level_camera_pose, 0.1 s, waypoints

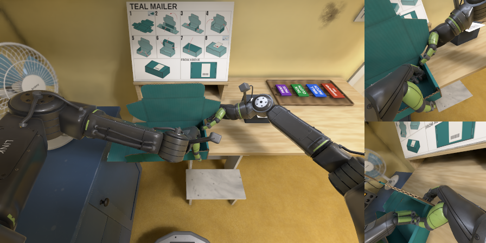R 74 483 412, -77 45 -44, -36 26 90, 46, tips 22 17 125, 24 77 125, 6 79 125, -10 41 63, -21 39 57. L 59 518 325, 34 94 1, -1 1 -100, 68, tips 15 -4 124, 20 -88 126, 4 -87 125, -13 -83 121, -27 -85 109. Base. Head 0 49. Camera 1410, 0 75 66, 100 0 0
R519621353423545456464526590046t500500500i500500500m500500500r500500500l500500500 L515629331534594501499501400068t500500500i500500500m500500500r500500500l500500500 B500500500 E500500

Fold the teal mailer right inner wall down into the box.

R518622352423546456464526590044t493502499i500498500m500499500r500500499 L515629331534594501498502400067t500498500i501500500m500501500 E503499
